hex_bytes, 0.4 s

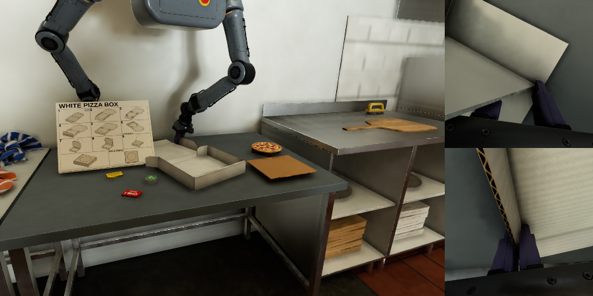R -236 441 1440, -33 91 23, -72 -9 -69, 9. L -621 428 1186, -7 93 -35, -60 24 76, 42. Base. Camera 461, 1 31 95, 100 -2 0

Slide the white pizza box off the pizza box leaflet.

8087F17FA800800800FEA7FC7F7804800800800930800800800
